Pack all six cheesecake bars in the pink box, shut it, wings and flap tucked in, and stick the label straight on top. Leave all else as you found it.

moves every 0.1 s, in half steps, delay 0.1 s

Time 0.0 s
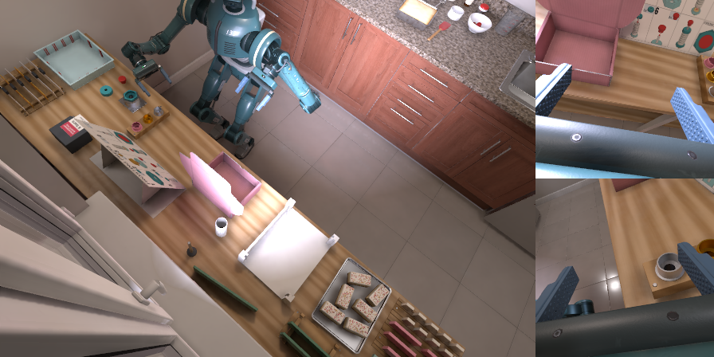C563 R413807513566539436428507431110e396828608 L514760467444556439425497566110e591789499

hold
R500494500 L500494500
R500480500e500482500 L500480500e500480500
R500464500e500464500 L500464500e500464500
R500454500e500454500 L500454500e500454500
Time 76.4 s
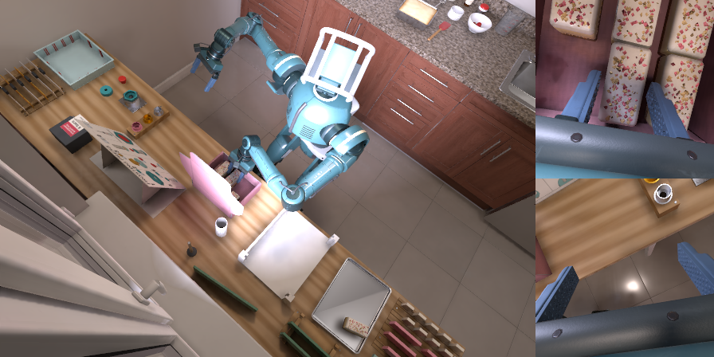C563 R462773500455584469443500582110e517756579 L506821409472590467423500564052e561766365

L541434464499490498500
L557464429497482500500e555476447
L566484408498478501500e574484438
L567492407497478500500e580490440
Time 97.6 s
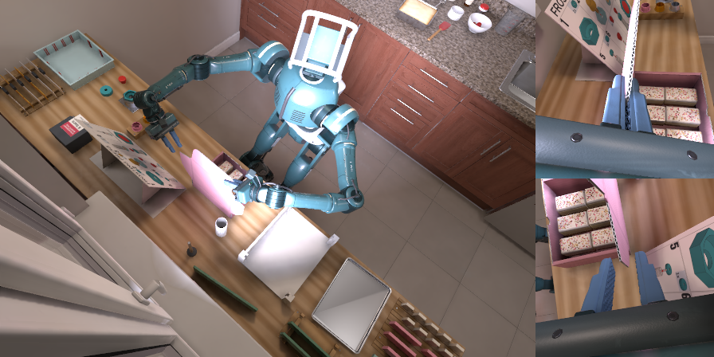C563 R449774414547579460436499423024e463749496 L499764375422547541559536572002e614758362

L505506506470502526500
L507506508470502526500
L505508506470502526500
L505508506470502526500
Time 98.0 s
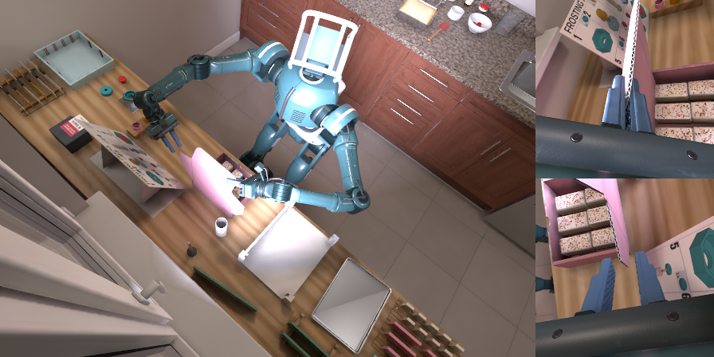C563 R449774414547579460436500423024e463749496 L500765376415541533552557563002e619760362

L505508506471502525500
L504508505471502525500
L504510505470502526500
L504510505470502526500
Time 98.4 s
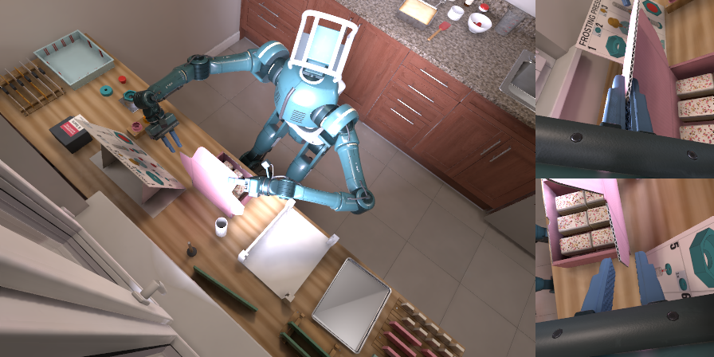C563 R449774414547579460436500423024e463749496 L501766378409532525541577549002e625763363

L504510505471502525500
L503510503471502525500
L501510502471502525500
L501510502473502524500
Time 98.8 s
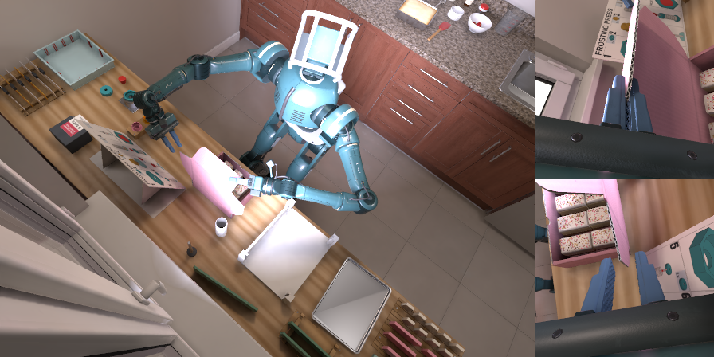C563 R449774414547579460436499423024e463749496 L502769379404518519523593527002e630767365

L501510502471502525500
L501510502471502525500
L498508501471502525500
L500508500474500525500
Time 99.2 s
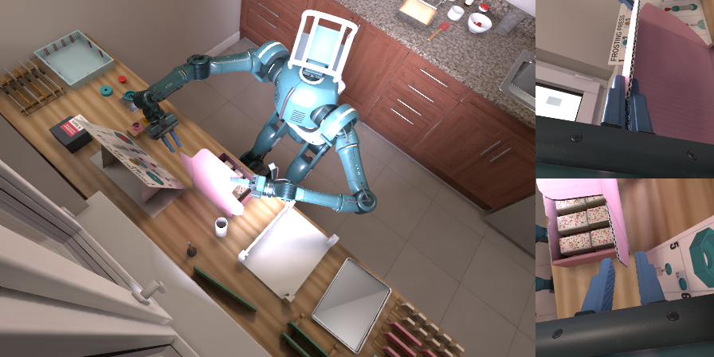C563 R449774414547579460436499423024e463749496 L502771379402505517507600507002e631776367

L500506500479500521500
L500504497485500516500
L500500497491498511500
L500498497498498504518
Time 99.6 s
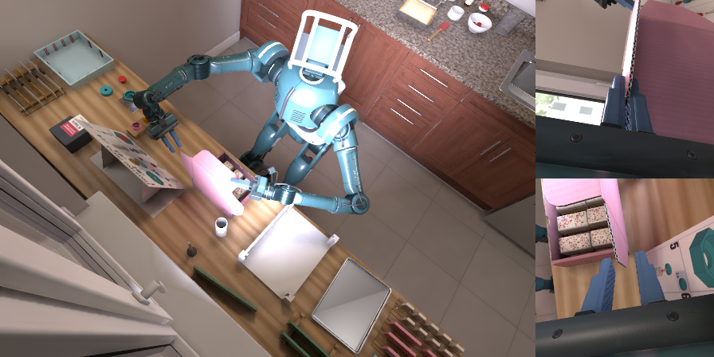C563 R449774414547579460436500423024e463749496 L502773379402496518494600493002e630789372

L499494498507500496500
L498496501515500487500
L498496504523500480500
L500494503527500476500e503414473
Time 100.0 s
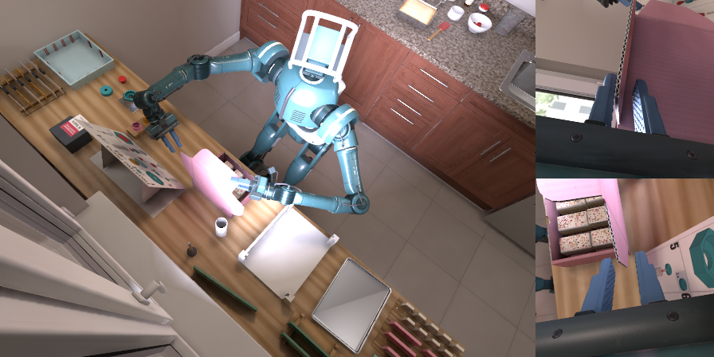C563 R449774413547579460436499423024e463749496 L502772379402500518500600499021e631779368

L498492501530502476500e498426480
L497492497529500475500e494444487
L497492497529500475500e492458491
L500490497530500474500
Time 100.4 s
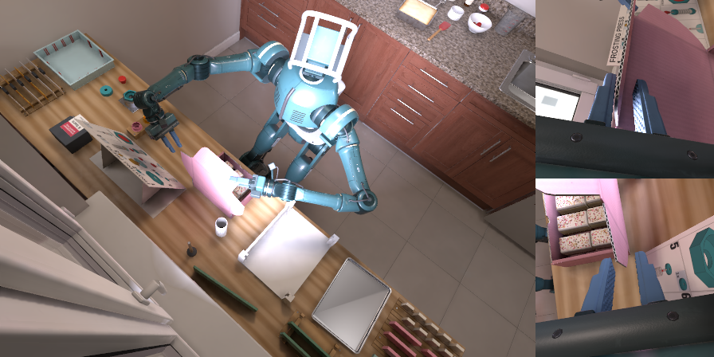C563 R449774414547579460436500423024e463750496 L502770379403513519517597520020e630766365

L510486494530500474500
L526480488529500475500
L551472479527500476500
L567470473529500475504
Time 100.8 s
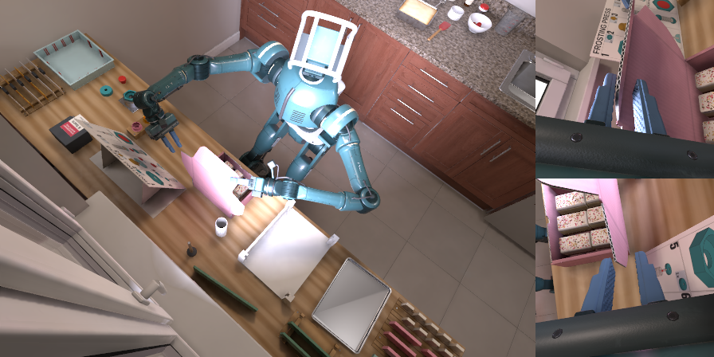C563 R449774414547579460436500423024e463750496 L506766377406526523533586540020e633761365

L556482470526498472500
L532500472520496469500
L513514473516494467500
L508518472516494467500
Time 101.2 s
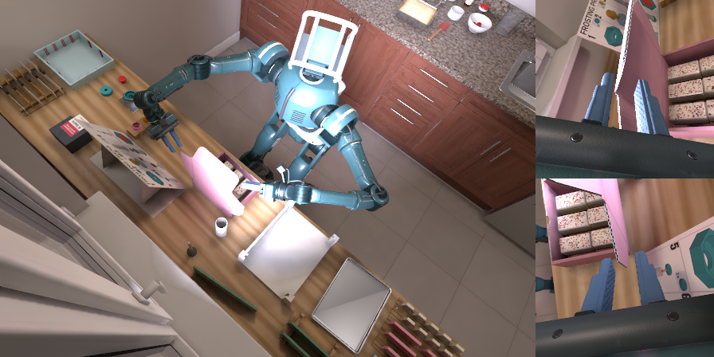C563 R449774413547579460436500423024e463750496 L516763371413541526548568555024e636758366

L508520472516492467500
L508520472515492466500
L508520472515492466500
L506520473518492466500
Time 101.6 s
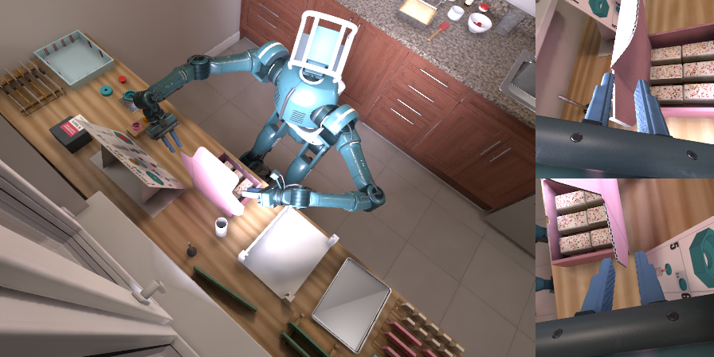C563 R449774414547579460436499423024e463750496 L517768365423558528559548565024e629756364

L509518474518492466500
L509518474515494466500
L507518475514494467500
L507518475516492467500
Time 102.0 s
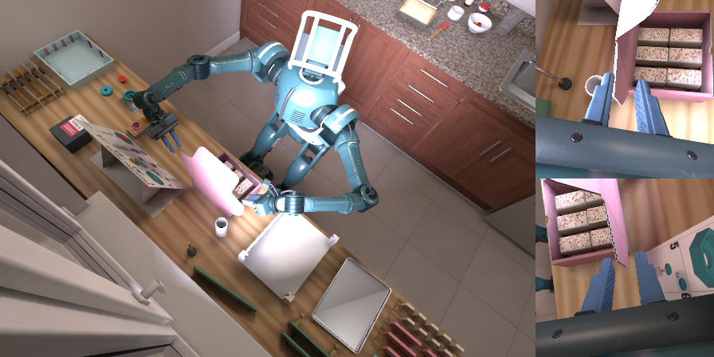C563 R449774414547579460436499423024e463750496 L519771359438572532565524572024e621753363

L507514481513494473500
L507510486510496481500
L502504493
L500502497500498497500
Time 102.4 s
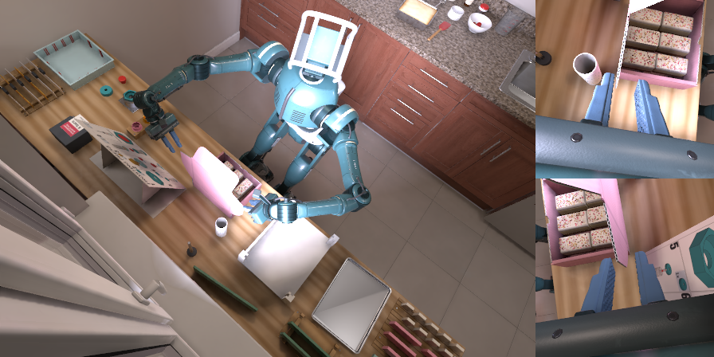C563 R449774413547579460436500423024e463750496 L520774356449578537565507576024e616752362

L500500500e500492500
Le503494500
hold
hold
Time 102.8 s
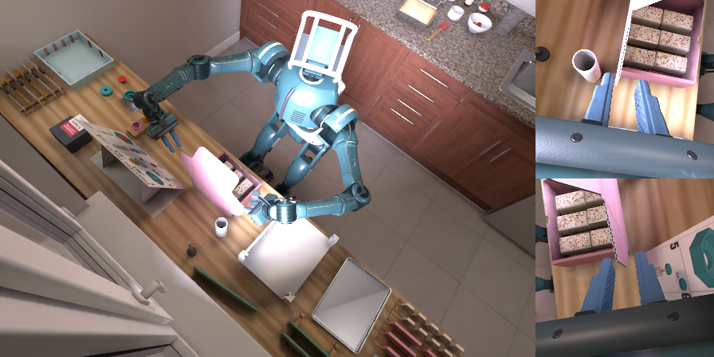C563 R449774413547579460436500423024e463749496 L521774356450579536564506577024e615751362

R514520501498502501500 L487520503503502497500
R528536502495502504500 L473536508505502496500
R530544495 L466546516
R528542483 L472544519
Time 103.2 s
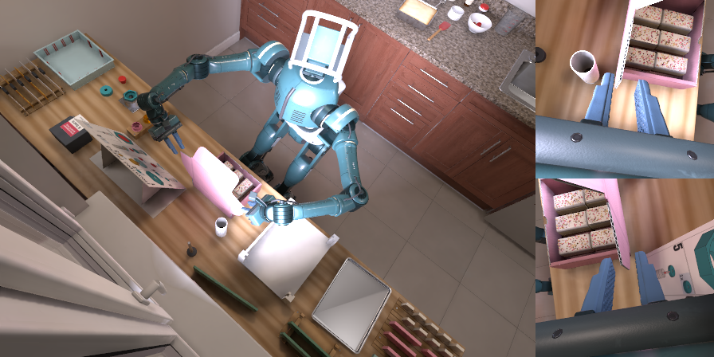C563 R453779414545579458435497424024e461754501 L517779357452579538565503576024e611753362

R527540479 L476540518
R521534482 L481532514
R511520491 L488520511
hold
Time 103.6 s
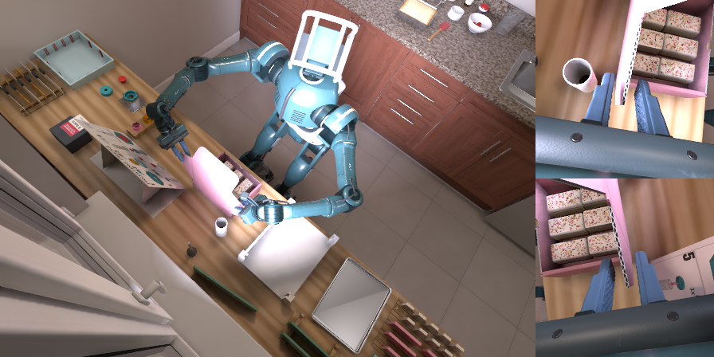C563 R457786410545579458435497424024e461757500 L513786360452579538565503576024e609755362

hold
R500498500500500500476 L500498500500500500476
L500500500
R500500500
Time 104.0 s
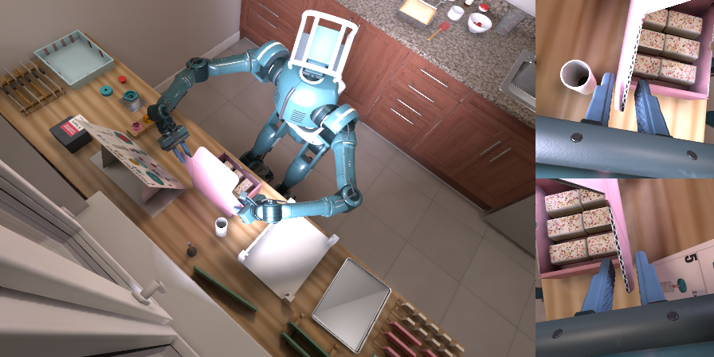C563 R458787410545579458435497424017e461757500 L512787361452579538565503576017e609756362

hold
hold
hold
hold
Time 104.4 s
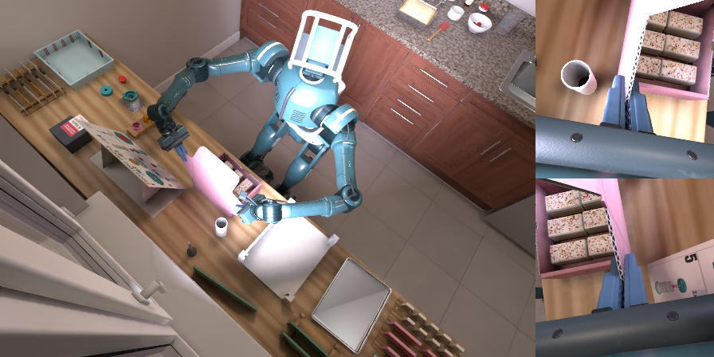C563 R458787410545579459435497424002e461757500 L512787361451579538565504576002e609756362

hold
R503500500499510498500 L503500503502490499500
R505500503499522498500 L502500506503480500500
R508500506497530500500 L505500509501470502500
R511500506497536500500 L505500512503464500500
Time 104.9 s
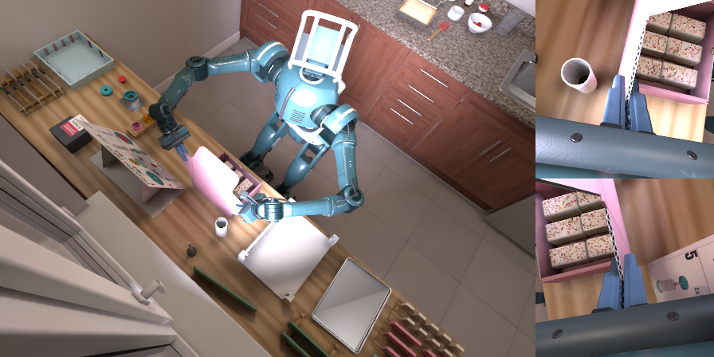C563 R458787410541579454427497431002e459758506 L512787361448579533557504582002e614756362

R511500506496538498500 L505500512503462500500
R512500505497538497500 L503500513503462500500e527484503
R512500505497538497500 L503500513503460500500
R514500504497538497500 L502500514503460500500
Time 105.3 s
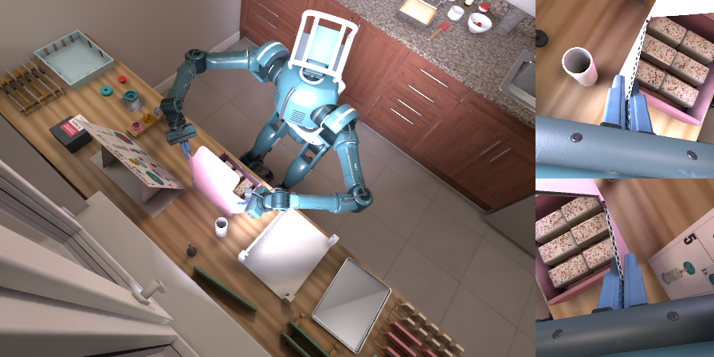C563 R460787412526579444411497454002e458758516 L514787363439578517532504595002e622753363

R513498502497538497500 L501500513503462497500
R514498501499538498500 L501500513503462497500
R516498500497538500500e499478517 L499500514503460497500
R517498501497538500500 L499500514502460499500
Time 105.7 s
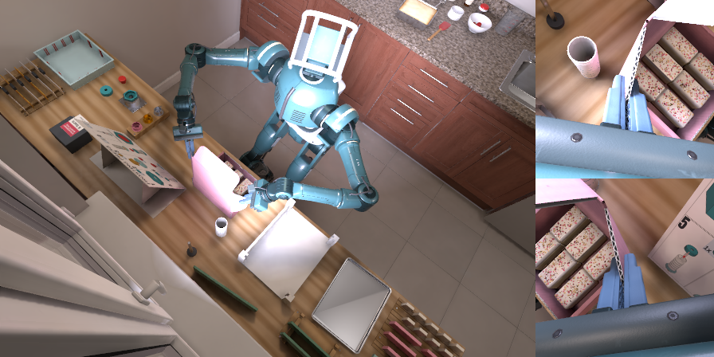C563 R462788413510578438402498482002e457755521 L514787366436577500504503600002e624752363

R516498500497538500500 L498500513503462497500
R517498498499536498500 L495500512503462497500
R516498497497536500500 L495500512503462497500
R517498495497536500500 L495502512503460497500
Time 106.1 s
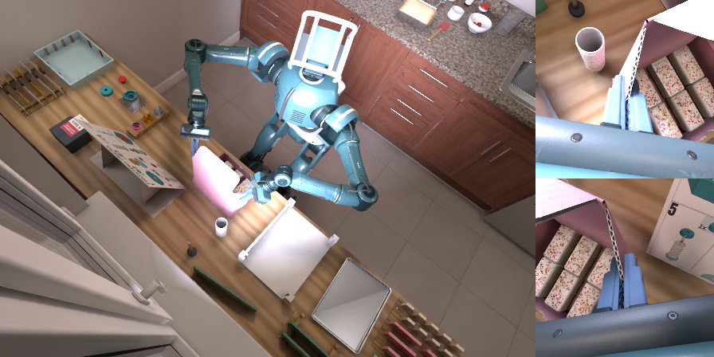C563 R465788413492578438401498511002e457752520 L514787368438576482475502597002e620751363

R516498494497536500500 L495502512503462497500e458484497
R517498493497536500500 L494502511503462497500
R517498493497536500500 L491502511503462497500
R516498491497536500500 L491502511504460499500
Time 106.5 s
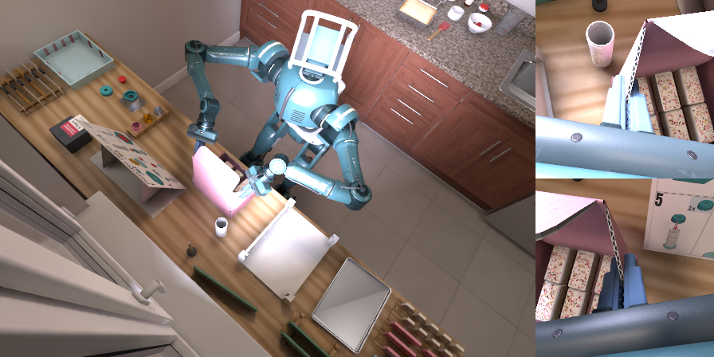C563 R467788412474577442408499539002e458750514 L513787371445576466449501586002e612748362

R515498490497534500500 L491502511504462499500
R516498488497534500500 L489502509504462499500
R515498487497536500500 L489502509504462499500
R515498487497534500500e518488447 L490502506504464499500e443488510
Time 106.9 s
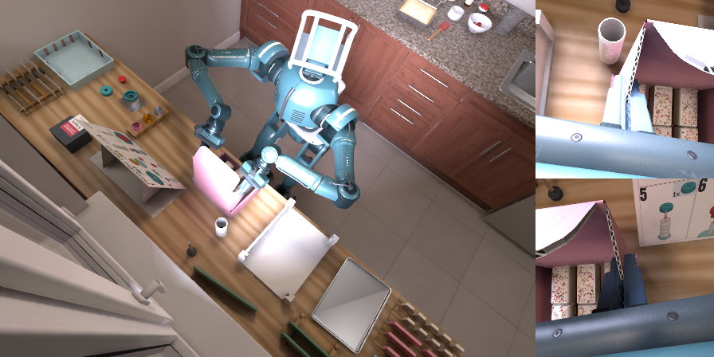C563 R469788411460577451423500564002e460749504 L511787373456576452426500567002e599747363

R512498487498528501500 L490502506504472499500
R511498491498518501500 L493502504503480497500
R508498493498508501500 L495504504503490497500
hold
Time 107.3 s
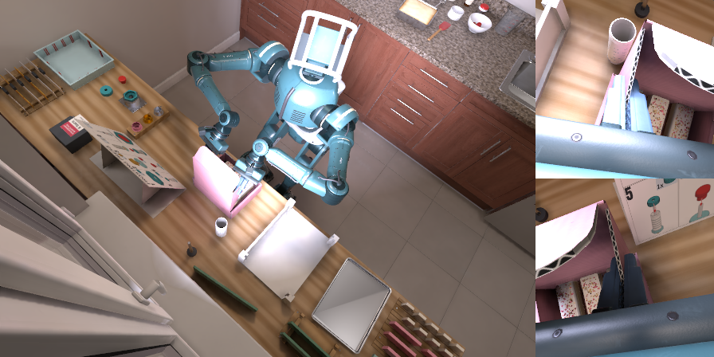C563 R471788410451577459436500577002e462747498 L510787374466576445415500552002e593745365

R505498496498488501500 L500502500503510497500
R502498499498478501515 L503502497503522497515
R498498501500468503500 L505502496502530499500
R495498504500462503500 L508502493502536499500
